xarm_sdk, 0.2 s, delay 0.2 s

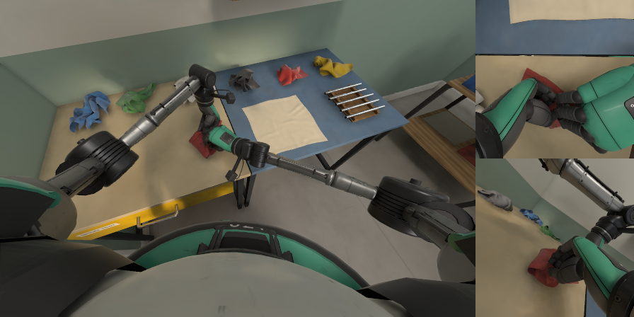R 428 147 816, 29 52 -80, 40 70 59, 5, tips 15 37 125, 21 57 126, 4 56 125, -13 57 121, -28 59 109. L 464 167 813, -64 32 -70, -63 31 71, 6, tips 16 -37 124, 21 -60 126, 4 -57 125, -12 -52 122, -28 -54 110. Base. Head 5 57. Camera 104 6 1321, 47 5 -88, 9 -100 -1
right.set_servo_cartesian([428.1, 147.4, 815.9, 143.5, -0.6, 150.3])
right.set_gripper_position(43)
right.move_thumb(15.2, 36.9, 124.8)
right.move_index(21.3, 57.1, 125.8)
right.move_middle(3.5, 56.4, 125.0)
right.move_ring(-12.5, 57.0, 121.2)
right.move_little(-27.6, 59.1, 109.2)
left.set_servo_cartesian([463.9, 166.7, 813.4, 134.4, 0.0, -116.3])
left.set_gripper_position(56)
left.move_thumb(15.9, -37.0, 123.5)
left.move_index(21.0, -59.5, 126.1)
left.move_middle(3.6, -57.2, 125.0)
left.move_ring(-12.2, -51.9, 121.6)
left.move_little(-27.5, -53.7, 109.6)
base.move(0.0, 0.0, 0.0)
head.move(5.1, 56.9)

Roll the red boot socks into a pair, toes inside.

right.set_servo_cartesian([428.3, 147.4, 814.2, 143.7, -0.7, 150.2])
right.set_gripper_position(53)
right.move_thumb(15.2, 36.0, 123.8)
right.move_index(21.3, 57.2, 125.8)
right.move_middle(4.5, 57.3, 126.0)
right.move_ring(-12.5, 57.8, 121.4)
left.set_servo_cartesian([464.4, 165.7, 813.2, 139.9, 0.1, -116.4])
left.set_gripper_position(101)
left.move_thumb(15.0, -31.6, 123.9)
left.move_index(20.7, -62.7, 125.5)
left.move_middle(4.0, -62.6, 125.3)
left.move_ring(-12.2, -63.2, 121.6)
left.move_little(-27.5, -64.0, 109.6)
head.move(5.0, 56.9)
